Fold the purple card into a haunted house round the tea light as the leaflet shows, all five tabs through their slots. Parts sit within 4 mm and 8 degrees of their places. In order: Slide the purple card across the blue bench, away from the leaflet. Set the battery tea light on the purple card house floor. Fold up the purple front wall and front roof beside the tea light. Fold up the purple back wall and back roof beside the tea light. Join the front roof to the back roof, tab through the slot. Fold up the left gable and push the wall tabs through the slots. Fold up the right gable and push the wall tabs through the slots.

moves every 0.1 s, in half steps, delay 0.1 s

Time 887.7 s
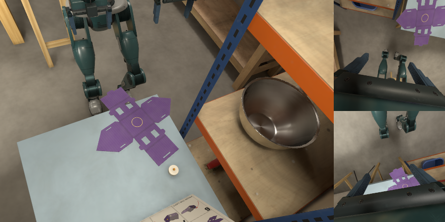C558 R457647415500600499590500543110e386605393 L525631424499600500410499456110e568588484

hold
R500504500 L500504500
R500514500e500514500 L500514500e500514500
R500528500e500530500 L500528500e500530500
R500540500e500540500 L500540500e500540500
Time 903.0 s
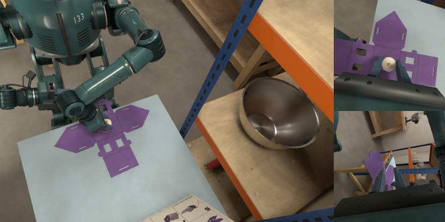C558 R445689371590524537521403510024e320680359 L477698349540589521547499412036e508632388

R480488502514504471500e478552554 L497512501
R485490501510502476500e487550546
R489494501508500484500e494534532
hold
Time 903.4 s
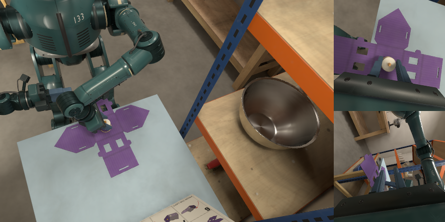C558 R441686371593502536502400501024e316689368 L477700350540589521548499412036e508632387

R499500502501500498500 L500500500
hold
hold
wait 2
R500518500 L498504499
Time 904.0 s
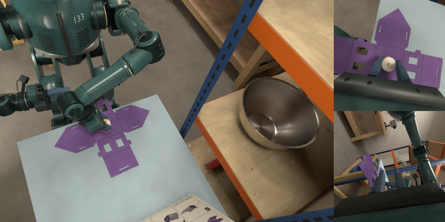C558 R440686372593500536500400500024e316689369 L477700350540589521548499412036e508632387

R498536499e504534525 L498510499
R498552499e511558542 L498512499
R500564500e516568554 L498510499
R505568504501500498500e523568556 L500508500499500502500
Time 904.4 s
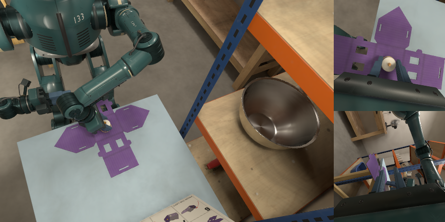C558 R440695372593500536500400500024e318700377 L476702350540589521548499412036e507634387

R512560508e530564554 L500508500
R525538515e535554539 L500508500
R534516518e537540521 L500506500
R534504520e530526506
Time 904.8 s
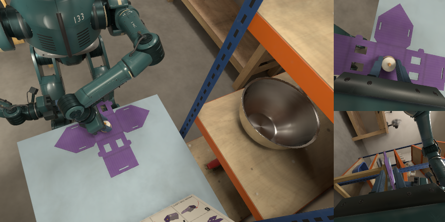C558 R444706374593499536499400500024e326712386 L476703350540589521548500412036e508634387

R527502515
R514500509
hold
hold
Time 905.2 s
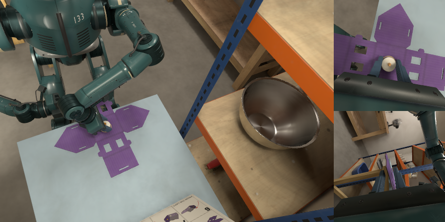C558 R449706377593499536499400500024e328714385 L476703350540589521548500412036e508634387

R501500498500500500475 L500502500500500500519
hold
hold
hold
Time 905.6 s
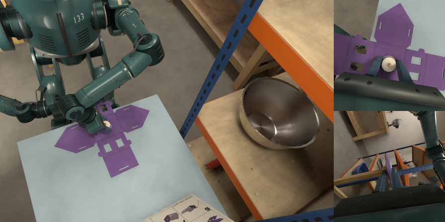C558 R449707376593500536499400500005e328714385 L476703350540589521548500412051e508635386

hold
hold
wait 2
L500480500
L503458499500500500511
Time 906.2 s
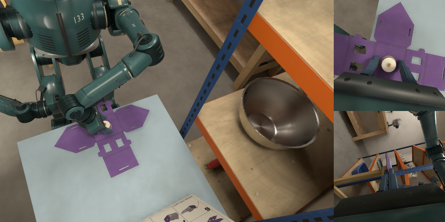C558 R449706376593500536500400500001e328714385 L476703350540589521548500412055e508634387

R499498502503500499500 L510446489501498504500e504470512
R500498500504500495500 L521446473499498510500e507462517
R500498500503500492500 L539470452497498520500e518484516
R500500500502500494500e510518520 L556496434497498528500
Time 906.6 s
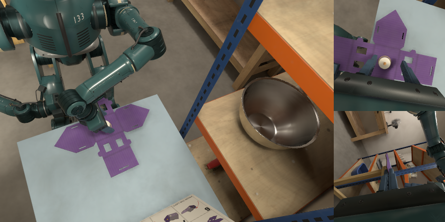C558 R449706377593497536497400498001e329716387 L479692345534592521548502413066e510628390

R501500498504500495500e513518525 L563508426496498532500
R501498498504500493500e515516526 L563508424494498532500
R500498500504500493500e513516523 L561508423494498532500
R500498500504500495500e512514521 L559512425496498532500
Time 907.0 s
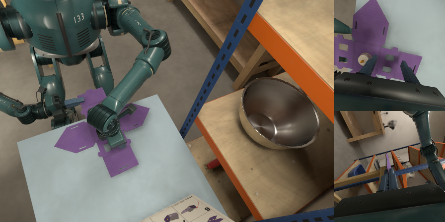C558 R449706376593491536492400496001e332719392 L493693329510598518549511413066e513636389

L550522439496498526500
L536536455496498518500
L516542478497500509500
L501542498499500504500
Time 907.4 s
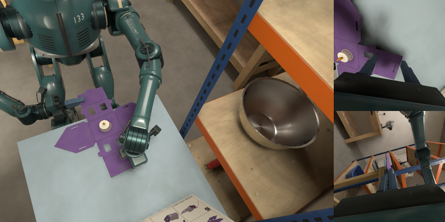C558 R449706376593490536491401495001e333720394 L503699318492598516548518414066e507645384

L494526511
L491510514
hold
hold
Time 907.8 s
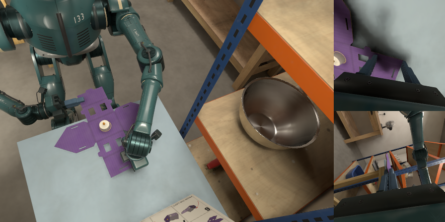C558 R449706377593490536491401495001e333720394 L502703319492599515548517414066e512646386

L496500501
hold
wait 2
R501496498503500503500 L497496503
R501494498506500506500 L497490503
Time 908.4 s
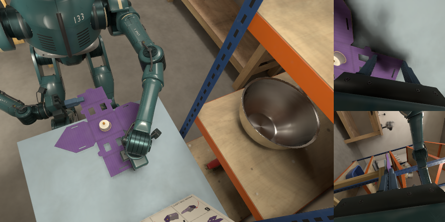C558 R449706377593490536491401494001e332720393 L502703319492599515548517414066e512646386

R501490498511500512500 L494484504
R501486496516498516500 L494480504499500502500
R502480494519498519500 L494474506499500504500
R504478495522500522500 L493468508497500508500
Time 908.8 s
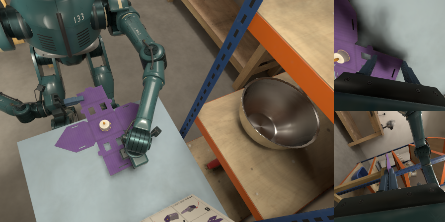C558 R449703377593495537501401485001e330716387 L502699320491599514548516414066e513643387

R504476493523500525500 L492466510497500508500
R507476492526500523500 L492466512497500508500
R508474490530500523500 L489466513497500508500
R506472489534498520500 L491466516497498508500
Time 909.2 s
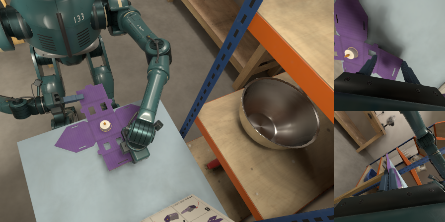C558 R450698375593505537518408466001e329710377 L500691322486598511547516414066e518639391

R506472487532498517500 L490466518497498508500
R509474486532500519500 L489466520497500508500
R509476484534500520500 L487468521497500508500
R509476484532500517500 L487470521497498509500
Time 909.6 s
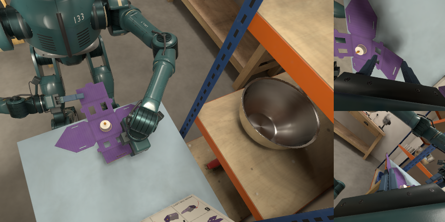C558 R451692373592509539531422445001e331706369 L498684326481598509547517414066e523636395

R510478482530500516500 L486472523497498509500
R510480482530500516500 L487472525497498508500
R510482482528500516500 L485472525496498507500
R511482480527500515500 L485476527496498507500
